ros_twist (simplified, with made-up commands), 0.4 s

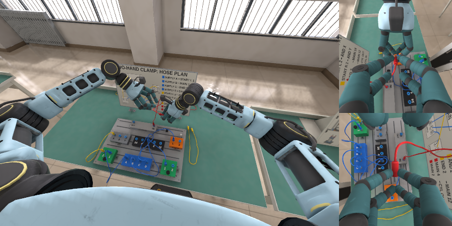R 457 95 273, 4 50 -87, 100 -8 0, 5, tips 18 -11 130, 19 10 130, -19 5 130, -19 -5 130. L 463 162 349, -6 -70 -71, -100 8 0, 13, tips 18 15 131, 19 -15 131, -19 -15 131, -19 15 131. Base. Camera 127 15 766, 58 11 -81, 18 -98 0

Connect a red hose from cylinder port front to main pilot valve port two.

right_twist: {linear: {x: 0.000, y: 0.000, z: 0.000}, angular: {x: 0.00, y: 0.00, z: 0.00}}
right_gripper: {position: 0.000}
right_thumb: {thumb_x: 0.000, thumb_y: 0.000, thumb_z: 0.000}
right_index: {index_x: 0.000, index_y: 0.000, index_z: 0.000}
right_middle: {middle_x: 0.000, middle_y: 0.000, middle_z: 0.000}
right_ring: {ring_x: 0.000, ring_y: 0.000, ring_z: 0.000}
left_twist: {linear: {x: -0.004, y: -0.013, z: -0.021}, angular: {x: -0.01, y: 0.00, z: -0.01}}
left_gripper: {position: 0.013}
left_thumb: {thumb_x: 0.000, thumb_y: 0.000, thumb_z: 0.000}
left_index: {index_x: 0.000, index_y: 0.000, index_z: 0.000}
left_middle: {middle_x: 0.000, middle_y: 0.000, middle_z: 0.000}
left_ring: {ring_x: 0.000, ring_y: 0.000, ring_z: 0.000}
cmd_vel: {linear: {x: 0.000, y: 0.000}, angular: {z: 0.000}}
